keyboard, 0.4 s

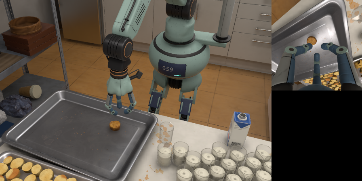R -53 617 753, 0 100 0, 17 0 -99, 28, tips 0 -23 146, 19 11 146, -19 11 146. Camera 720, 0 58 82, 100 -1 0

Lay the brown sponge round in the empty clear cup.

> a3 f2 w1 z29 thumb 0 -17 1 index 15 8 0 middle -17 9 0
